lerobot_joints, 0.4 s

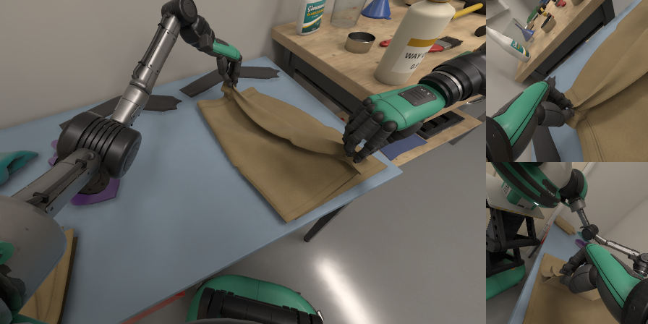R joints 61 48 -38 97 124 -98 -72, 425 -140 919, -18 33 -93, -47 80 37, 0, tips 14 35 124, 21 48 125, 4 51 127, -13 47 121, -28 49 110. L joints 73 20 -26 60 55 -82 -38, 701 182 874, 4 5 -100, -63 77 1, 0, tips 18 -43 124, 22 -56 127, 4 -47 126, -12 -47 122, -27 -48 110. Torso joints 173. Base. Head 12 42. Camera 173 17 1205, 56 15 -81, 20 -98 -4
{"right_j1.pos": 60.6, "right_j2.pos": 47.7, "right_j3.pos": -37.6, "right_j4.pos": 97.4, "right_j5.pos": 124.0, "right_j6.pos": -98.1, "right_j7.pos": -71.8, "right_grip.pos": 0, "right_thumb_x.pos": 13.9, "right_thumb_y.pos": 35.0, "right_thumb_z.pos": 124.5, "right_index_x.pos": 21.4, "right_index_y.pos": 48.2, "right_index_z.pos": 125.0, "right_middle_x.pos": 4.0, "right_middle_y.pos": 51.5, "right_middle_z.pos": 126.5, "right_ring_x.pos": -12.7, "right_ring_y.pos": 47.2, "right_ring_z.pos": 121.5, "right_little_x.pos": -27.6, "right_little_y.pos": 49.0, "right_little_z.pos": 109.7, "left_j1.pos": 73.1, "left_j2.pos": 19.8, "left_j3.pos": -25.7, "left_j4.pos": 59.6, "left_j5.pos": 54.8, "left_j6.pos": -81.5, "left_j7.pos": -38.0, "left_grip.pos": 0, "left_thumb_x.pos": 18.3, "left_thumb_y.pos": -43.3, "left_thumb_z.pos": 124.0, "left_index_x.pos": 22.0, "left_index_y.pos": -56.3, "left_index_z.pos": 127.3, "left_middle_x.pos": 3.9, "left_middle_y.pos": -47.5, "left_middle_z.pos": 125.5, "left_ring_x.pos": -12.4, "left_ring_y.pos": -47.3, "left_ring_z.pos": 121.9, "left_little_x.pos": -27.3, "left_little_y.pos": -48.4, "left_little_z.pos": 109.6, "t1.pos": 172.8, "forward.pos": 0.0, "left.pos": 0.0, "turn_left.pos": 0.0, "pan.pos": 11.9, "tilt.pos": 42.1}

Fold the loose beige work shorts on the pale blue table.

{"right_j1.pos": 60.9, "right_j2.pos": 48.6, "right_j3.pos": -40.3, "right_j4.pos": 91.1, "right_j5.pos": 120.6, "right_j6.pos": -99.9, "right_j7.pos": -79.0, "right_grip.pos": 0, "right_thumb_x.pos": 21.5, "right_thumb_y.pos": 80.2, "right_thumb_z.pos": 98.4, "right_index_x.pos": 17.6, "right_index_y.pos": 24.0, "right_index_z.pos": 111.9, "right_middle_x.pos": 5.3, "right_middle_y.pos": 36.8, "right_middle_z.pos": 118.0, "right_ring_x.pos": -12.5, "right_ring_y.pos": 47.5, "right_ring_z.pos": 121.2, "right_little_x.pos": -27.8, "right_little_y.pos": 49.8, "right_little_z.pos": 109.7, "left_j1.pos": 74.6, "left_j2.pos": 16.7, "left_j3.pos": -26.8, "left_j4.pos": 53.3, "left_j5.pos": 54.1, "left_j6.pos": -78.3, "left_j7.pos": -40.6, "left_grip.pos": 0, "left_thumb_x.pos": 21.3, "left_thumb_y.pos": -83.9, "left_thumb_z.pos": 98.2, "left_index_x.pos": 18.7, "left_index_y.pos": -26.2, "left_index_z.pos": 112.7, "left_middle_x.pos": 5.4, "left_middle_y.pos": -34.4, "left_middle_z.pos": 117.4, "left_ring_x.pos": -12.4, "left_ring_y.pos": -48.0, "left_ring_z.pos": 121.9, "left_little_x.pos": -27.1, "left_little_y.pos": -49.3, "left_little_z.pos": 109.6, "t1.pos": 172.3, "forward.pos": 0.0, "left.pos": 0.1, "turn_left.pos": 0.0, "pan.pos": 11.9, "tilt.pos": 42.0}
